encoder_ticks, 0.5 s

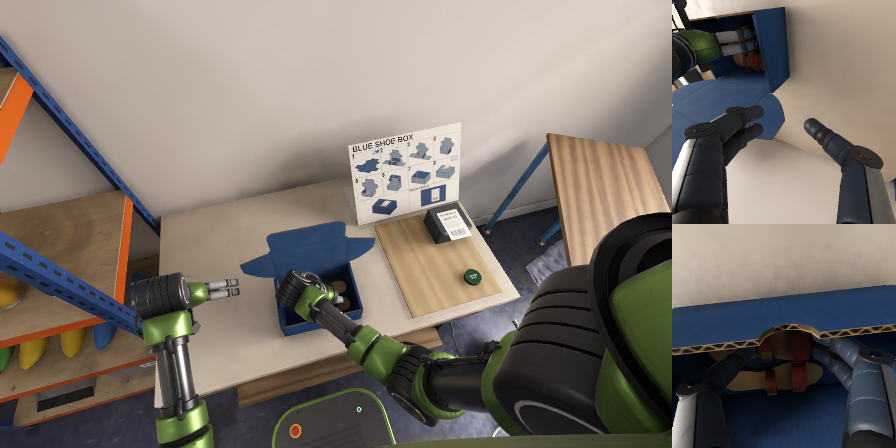R joints -34 3 79 -32 -101 -53, 418 -63 35, 8 5 -100, 5 100 5, 63, tips 0 -41 146, 12 39 146, -12 39 146. L joints 1 -10 121 -9 -89 -93, 469 170 221, 30 -51 -80, 23 86 -46, 44, tips 0 31 145, 12 -30 146, -12 -30 146. Torso joints 758. Base. Head -16 56. Camera 101 -19 972, 54 -16 -83, -28 -96 0
1662,2079,2948,1686,894,1450,63,0,-41,146,12,39,146,-12,39,146,2054,1932,3430,1948,1041,988,44,0,31,145,12,-30,146,-12,-30,146,758,0,0,2048,1865,2685

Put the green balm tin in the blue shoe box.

1675,2029,3205,1655,773,1317,63,0,-40,146,12,39,146,-12,40,146,2054,1932,3431,1947,1041,988,44,0,31,145,12,-30,146,-12,-30,147,758,0,0,2048,1866,2685
